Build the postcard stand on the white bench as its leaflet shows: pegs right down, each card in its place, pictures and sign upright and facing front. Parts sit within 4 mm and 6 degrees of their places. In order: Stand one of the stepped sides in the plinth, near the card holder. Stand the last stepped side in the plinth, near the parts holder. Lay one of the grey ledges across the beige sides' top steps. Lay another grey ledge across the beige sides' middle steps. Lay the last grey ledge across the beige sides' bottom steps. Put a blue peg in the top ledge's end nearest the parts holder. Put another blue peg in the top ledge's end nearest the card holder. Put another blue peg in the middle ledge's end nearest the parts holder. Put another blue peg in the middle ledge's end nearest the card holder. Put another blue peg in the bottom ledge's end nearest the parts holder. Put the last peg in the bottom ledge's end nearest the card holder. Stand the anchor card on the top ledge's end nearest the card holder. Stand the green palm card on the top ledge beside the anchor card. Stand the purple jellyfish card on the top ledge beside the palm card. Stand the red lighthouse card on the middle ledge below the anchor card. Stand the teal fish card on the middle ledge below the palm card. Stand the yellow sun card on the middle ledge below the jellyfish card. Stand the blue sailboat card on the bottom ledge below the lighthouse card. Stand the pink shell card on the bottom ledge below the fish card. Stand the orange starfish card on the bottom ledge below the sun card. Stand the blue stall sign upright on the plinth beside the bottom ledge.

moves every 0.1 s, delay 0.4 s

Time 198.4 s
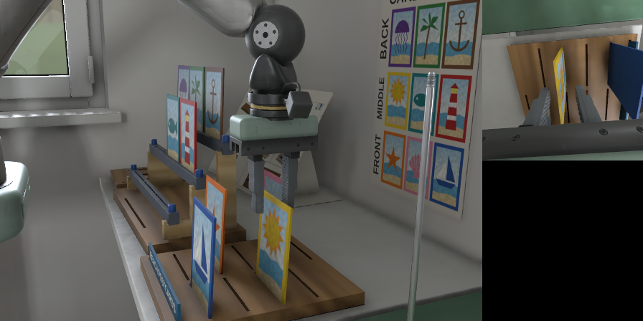C513 R517554406500600500407500464035e441455437

hold
hold
R501498501
R501488501
R500474502
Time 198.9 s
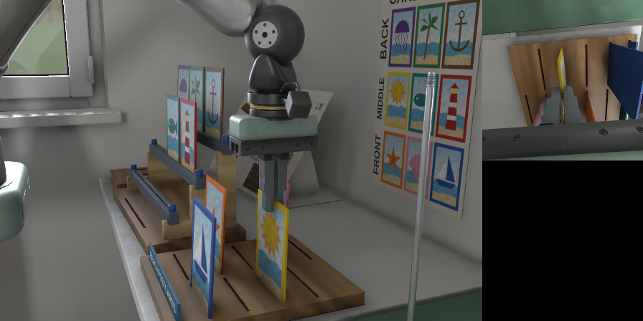C513 R517554406500600500407500464002e441455437

R498461505500500499500
R494455509
R489453516499500500500
R484456524
R479460530
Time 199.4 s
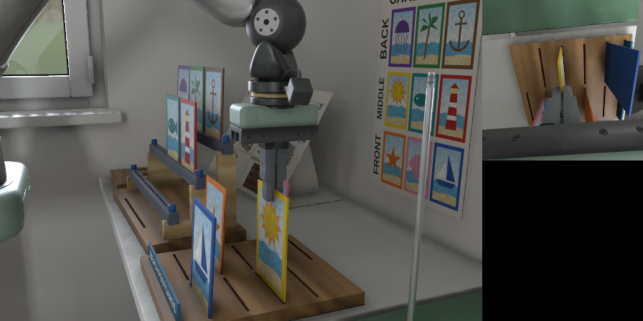C513 R517546406500600500407500464002e438451439

R476466533499499501500
R474471536
R473475539499499500500
R471479540
R470483542
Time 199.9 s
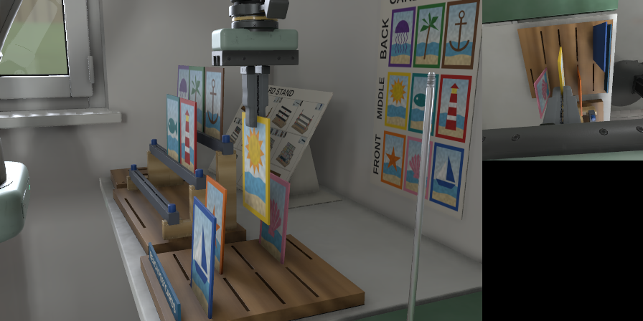C513 R508522418501600498407500464002e423438448

R470487543499499501500
R470489543
R470491544
R471494544499499500500
R472496546
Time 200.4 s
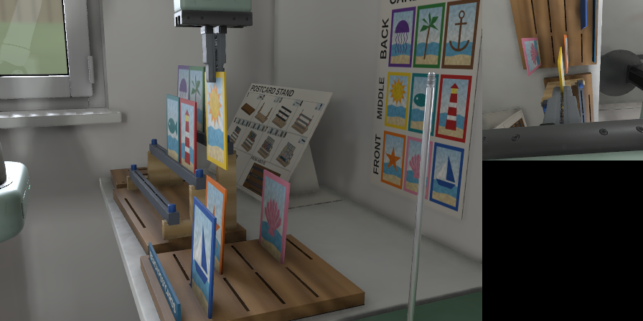C513 R492510440501600497407500463002e403429458

R473498546
R473500547499500500500
R475502548499499500500
R477504549
R479506549
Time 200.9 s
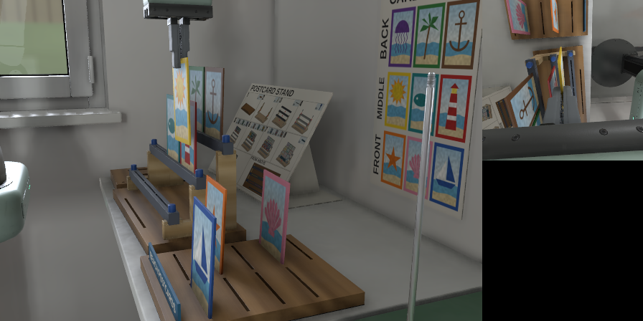C513 R476506465502600494408499461002e386425462

R481507550499499500500
R484509550
R489511551
R492512551500500500500
R496513546
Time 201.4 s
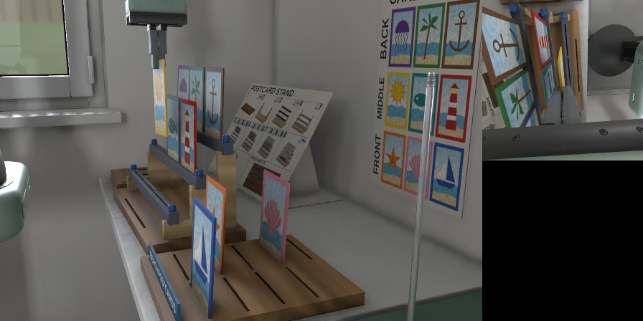C513 R462508492502600493408499461002e381425464

R500513538
R502514524500499500500
R501513511
R500508504
hold
